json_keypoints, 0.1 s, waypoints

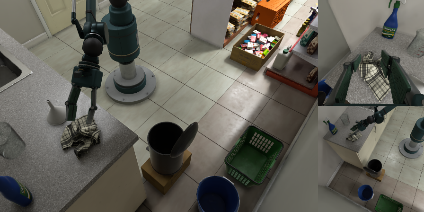R -74 -1160 1052, -25 -78 -57, -95 30 0, 73. Camera 249 -1735 1837, 2 61 -79, 100 -7 -3
{"arm": {"points": [-44.5, -1066.2, 1121.2, -29.9, -1173.9, 1052.4, -118.4, -1145.8, 1052.2]}}

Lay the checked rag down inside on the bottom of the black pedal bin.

{"arm": {"points": [-36.8, -1072.9, 1088.2, -14.3, -1183.3, 1019.4, -119.1, -1149.7, 1019.2]}}
